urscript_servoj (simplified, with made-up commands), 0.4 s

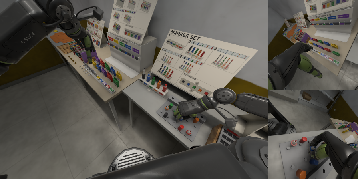R joints 79 105 -101 130 113 -51 -66, 245 -322 32, 0 0 -100, 26 97 0, 16, tips 15 30 124, 24 61 125, 6 61 125, -10 40 66, -21 39 60. L joints 100 28 -70 90 -114 96 -123, 555 98 300, 0 0 -100, -100 0 0, 96, tips 15 12 123, 21 -106 124, 4 -106 125, -13 -107 122, -28 -104 102. Torso joints 377. Base. Camera 98 -19 523, 64 -14 -75, -21 -98 0
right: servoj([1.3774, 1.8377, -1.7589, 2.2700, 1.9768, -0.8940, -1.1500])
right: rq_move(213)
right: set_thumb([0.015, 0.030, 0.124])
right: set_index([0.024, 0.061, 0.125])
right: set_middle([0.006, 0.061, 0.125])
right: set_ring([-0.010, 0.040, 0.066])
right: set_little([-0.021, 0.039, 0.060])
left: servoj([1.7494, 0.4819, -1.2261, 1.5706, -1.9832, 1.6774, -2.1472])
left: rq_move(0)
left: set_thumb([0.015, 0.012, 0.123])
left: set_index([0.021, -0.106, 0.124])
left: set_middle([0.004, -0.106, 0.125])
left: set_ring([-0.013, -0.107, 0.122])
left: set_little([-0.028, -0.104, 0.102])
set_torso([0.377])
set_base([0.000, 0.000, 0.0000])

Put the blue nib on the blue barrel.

right: servoj([1.4253, 1.7605, -1.6265, 2.2762, 2.0196, -1.0170, -1.0457])
right: rq_move(255)
right: set_thumb([0.017, 0.046, 0.119])
right: set_index([0.023, 0.053, 0.123])
right: set_middle([0.006, 0.054, 0.123])
right: set_ring([-0.010, 0.040, 0.061])
right: set_little([-0.020, 0.040, 0.054])
left: servoj([1.7488, 0.4814, -1.2264, 1.5683, -1.9835, 1.6761, -2.1488])
set_base([0.000, 0.000, -0.0002])
